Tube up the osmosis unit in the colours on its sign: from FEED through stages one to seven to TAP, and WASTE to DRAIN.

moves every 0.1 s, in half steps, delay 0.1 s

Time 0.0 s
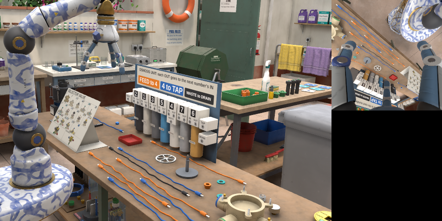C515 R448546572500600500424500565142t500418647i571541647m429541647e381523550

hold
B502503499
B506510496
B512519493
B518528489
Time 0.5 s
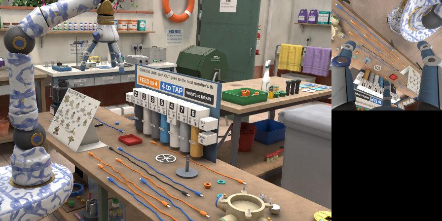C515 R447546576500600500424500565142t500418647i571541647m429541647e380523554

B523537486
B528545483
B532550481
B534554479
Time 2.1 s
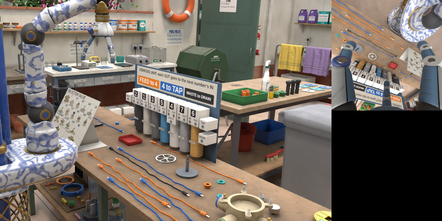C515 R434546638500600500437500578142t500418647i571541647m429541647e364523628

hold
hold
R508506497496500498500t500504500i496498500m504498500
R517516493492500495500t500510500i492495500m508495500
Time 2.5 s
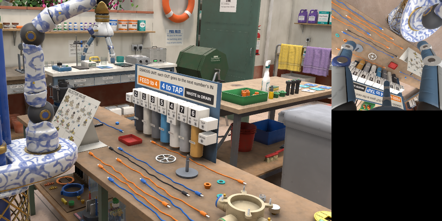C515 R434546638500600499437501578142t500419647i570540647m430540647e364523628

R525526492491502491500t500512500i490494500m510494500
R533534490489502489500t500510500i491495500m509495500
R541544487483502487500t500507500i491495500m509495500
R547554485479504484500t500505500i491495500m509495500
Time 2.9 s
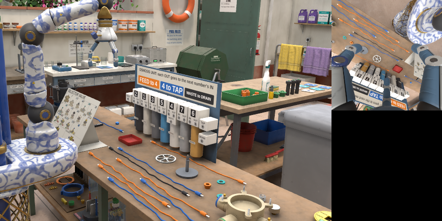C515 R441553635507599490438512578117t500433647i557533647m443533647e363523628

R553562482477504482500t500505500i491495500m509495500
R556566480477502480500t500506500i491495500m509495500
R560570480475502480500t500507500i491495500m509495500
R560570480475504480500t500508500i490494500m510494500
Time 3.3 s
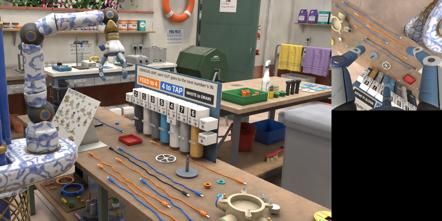C515 R453567631519594473443533575095t500440647i546527647m454527647e364523628

R560570480475504480500t500508500i490494500m510494500
R560572480475502480500t500508500i490494500m510494500
R560572480475502480500t500508500i490494500m510494500
R562574480475504480500t500508500i489494500m511494500
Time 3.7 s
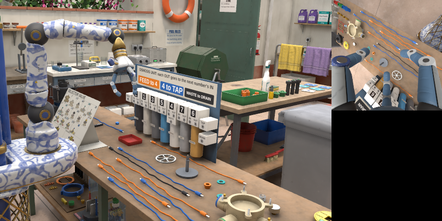C515 R466582626530585457450553569070t500451647i535520647m465520647e369523633

R562574480477504482500t500512499i489494499m511494499
R562576480479502484500t500512499i489493499m511493499
R564576479481502485500t500512500i489493500m511493500
R564576479481502485500t500512500i490494500m510494500
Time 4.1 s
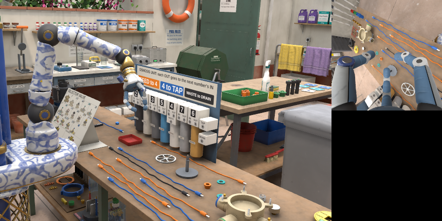C515 R480598621538573444459568561041t500465646i522512647m478512647e381525641

R564576479483500487500t500511500i495498500m505498500
R564576479489500491500t500512500i496498500m504498500
R564578479494500494500t500504500i498499499m502499499
R566578477496500496500t500510495i483490491m517490491
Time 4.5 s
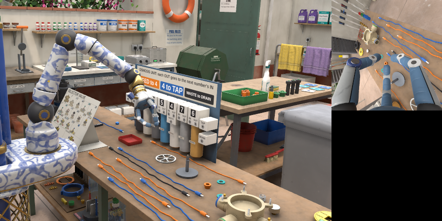C515 R493614617541566437463575555022t500478647i515509647m485509647e397531651

R566576477t500502500i499500500m501500500
R566576479t500502501i503502502m497502502
R564578479502500500500
R564578481t500505498i494496497m506496497
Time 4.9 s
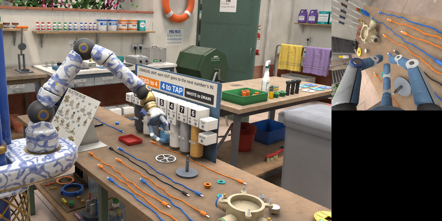C515 R507631612541565436464576554017t500481646i513508646m487508646e415542656

R566578481t500502500i501501500m499501500
R565578485
R563580489498498496500
R561580490496498496500t500499501
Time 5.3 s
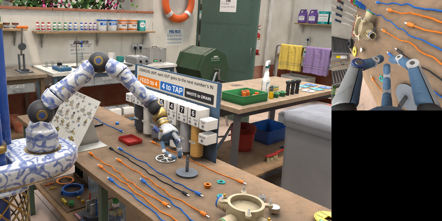C515 R520647609541565436464576554016t500483646i513508646m487508646e430557657

R557576492494500496500
R551572490496500496500
R541562487496498496500
R533552486
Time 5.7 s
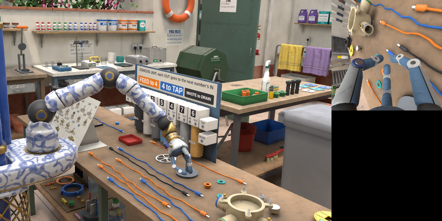C515 R531662607543562435465578552018t500483647i514509646m486509646e440574657

R523538490
R515528493500500498500
R506516496
hold
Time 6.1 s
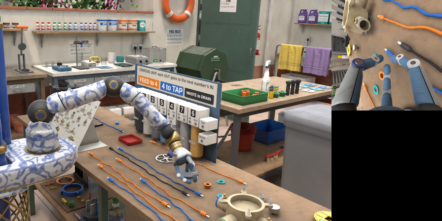C515 R534669606543562434466579551018t500483647i514509646m486509646e443581656

hold
hold
R502512494
R507524488
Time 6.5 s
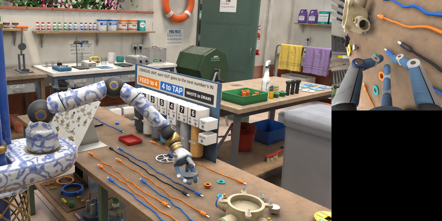C515 R534670605544562434466579551018t500483647i514509646m486509646e443582656

R509530485498502500500
R507530486
R505528490
R502522494
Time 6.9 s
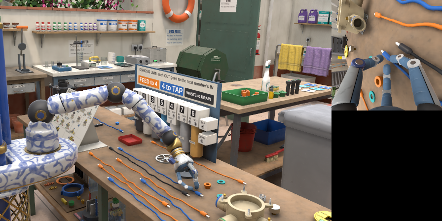C515 R536676602543561433466579551018t500483647i514509646m486509646e445588654

R502516496
R502514496t500503500i499499501m501499501
R502512496t500506500i497498501m503498501
R500512498i497499501m503499501
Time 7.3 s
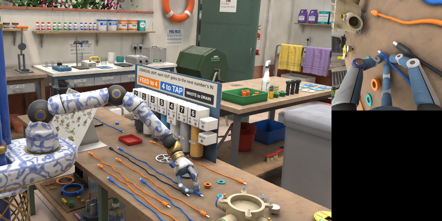C515 R536679602543561433467579551012t500486647i513505646m487505646e446591654

R500510498t500506500i496500501m504500501
R500506498t500501500i495500501m505500501
R500490498t500500499i495500500m505500500
R500472498i494499500
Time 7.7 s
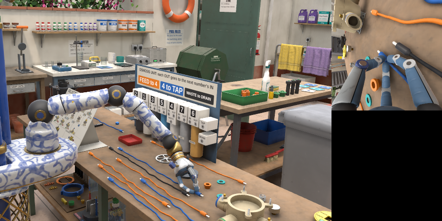C515 R536678602543561433467579551007t500487647i510504648m490504648e446590654

R500446498i493498499m502501499
R500430500i492497499
R500428500i492497498
R500434500t500502499i494497497m508498497
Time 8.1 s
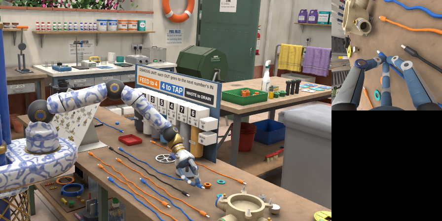C515 R537666602543561434466579551006t500487647i506504649m487504648e443581653

R500446500t500506498i491495494m513496494
R500460500t500506498i491494494
R500478498i490495494
Rm512497494
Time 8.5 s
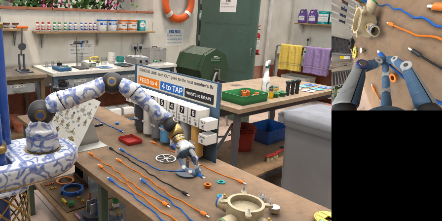C515 R537657601543561434466579551002t500491646i506502648m489502648e441575652

R500498500
Rt500503498
hold
hold
R502482502500496500500
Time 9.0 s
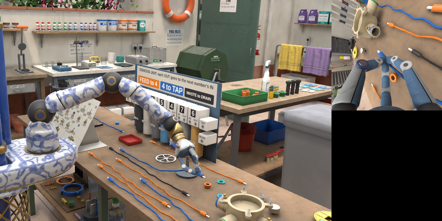C515 R537657601543561433466579551002t500491645i506502648m489502648e441575652

R504464506502492500500
R501448516502484500500
R498440528502474502500
R493432542502464502500
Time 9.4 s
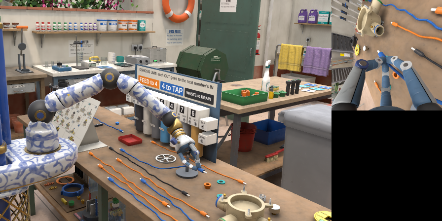C515 R537649604549562438462579548002t500491645i506502648m489502648e437565652

R488428551502458502500
R484432559502452502500
R481438565502450504500
R477448568502448504500
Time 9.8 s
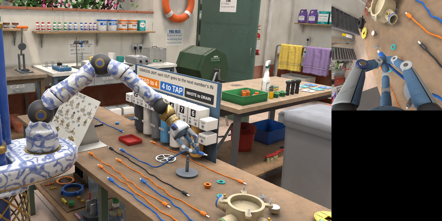C515 R535634616565563457447578534002t500491645i506502648m489502648e425549651

R477456570502446502500
R475464572502446500500
R475472572502446500500
R474482576500446500500
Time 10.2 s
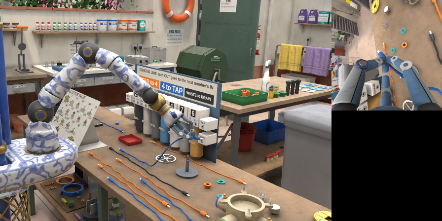C515 R530625632576564485437577512002t500491645i506502648m489502648e414540647

R474488576500446498500
R476496580500446498500
R480500581502448496500
R484510577502450496500
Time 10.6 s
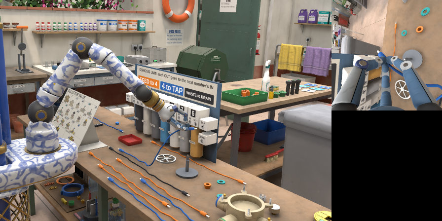C515 R525623650576563515439578487002t500491645i506502648m489502648e410537647

R488516577502452496500
R497522570502460498500
R504522558502470498500
R509522545502480498500
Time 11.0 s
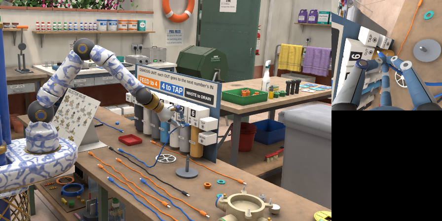C515 R523626666569561539447579470002t500491645i506502648m489502648e415540648

R512520531502488498500
R509512515
R504504504
hold
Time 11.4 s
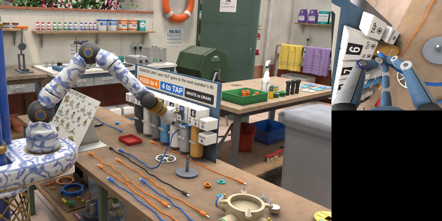C515 R524629672567560545450580467002t500491645i506502648m489502648e418543648

hold
hold
hold
hold
R508498507500502500500
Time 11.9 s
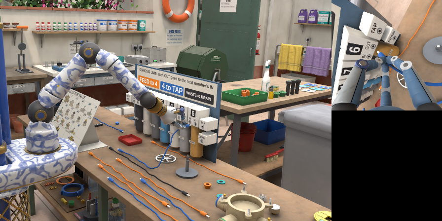C515 R524629672567560545450580467002t500491645i506502648m489502648e418543648

R515498515500504500500
R519498519500506500500
R517498519
R513500515
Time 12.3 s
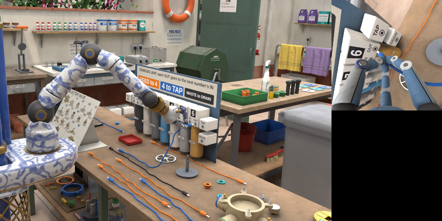C515 R528629675568560543449580468002t500491645i506502648m489502648e419544650

R513500511500502498500
R512498507
R510498507
R509498509
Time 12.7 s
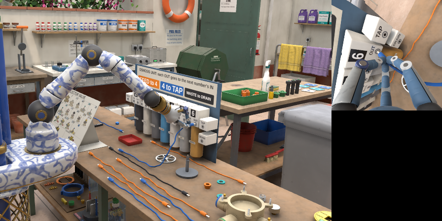C515 R530629677569559542450581469002t500491645i506502648m489502648e420545651

R511498509
R511498511t500502499i491496495m511498495
R515498515t500503499i490495494m512497495
R517498519
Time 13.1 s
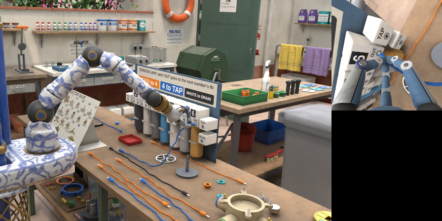C515 R532629679569559542450581469002t500492645i506503648m490503648e421547652

R515500519
R516500521
R520500524
hold
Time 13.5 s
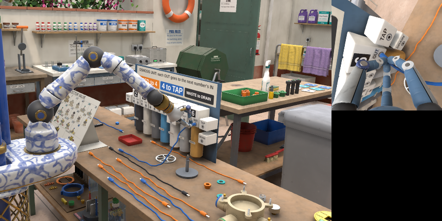C515 R533628680569560541449580469003t500494644i508507648m491507648e422548653

hold
hold
hold
hold
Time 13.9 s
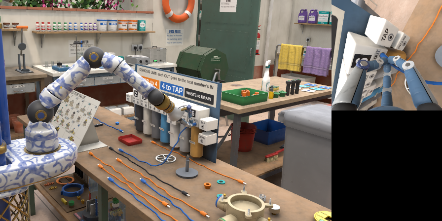C515 R534628681569560541449580469003t500494644i508506648m491507648e422548653

R504502506
R496502498
R494502494t500497501i492495496m507495496
R493498491t500493502i500501498m500501498
R491492491t500491502i506505498m495504499
